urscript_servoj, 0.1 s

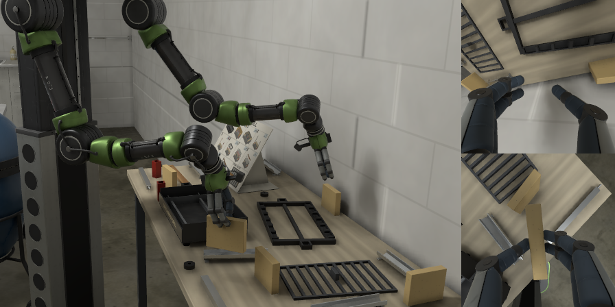R joints -15 13 89 34 -84 92, 588 -38 176, 28 -3 -96, 14 -99 7, 15, tips 0 -18 143, 12 14 145, -12 14 146. L joints 18 30 68 -30 -84 -79, 684 444 202, 38 -7 -92, -33 92 -20, 44, tips 0 31 145, 12 -30 146, -12 -30 146. Torso joints 794. Base. Camera 1299 -1154 728, -51 82 -26, 84 54 2
servoj([-0.2573, 0.2355, 1.5498, 0.5999, -1.4640, 1.6104]) # right
rq_move(224) # right
set_thumb([0.000, -0.018, 0.143]) # right
set_index([0.012, 0.014, 0.145]) # right
set_middle([-0.012, 0.014, 0.146]) # right
servoj([0.3083, 0.5288, 1.1902, -0.5183, -1.4578, -1.3862]) # left
rq_move(167) # left
set_thumb([0.000, 0.031, 0.145]) # left
set_index([0.012, -0.030, 0.146]) # left
set_middle([-0.012, -0.030, 0.146]) # left
set_torso([0.794])
set_base([0.000, 0.000, 0.0000])

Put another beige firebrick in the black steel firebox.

servoj([-0.3600, 0.1769, 1.6710, 0.6354, -1.5873, 1.5616]) # right
rq_move(254) # right
set_thumb([0.000, 0.009, 0.128]) # right
set_index([0.012, -0.011, 0.133]) # right
set_middle([-0.012, -0.012, 0.132]) # right
servoj([0.3779, 0.5162, 1.1420, -0.5559, -1.2840, -1.6148]) # left
rq_move(166) # left
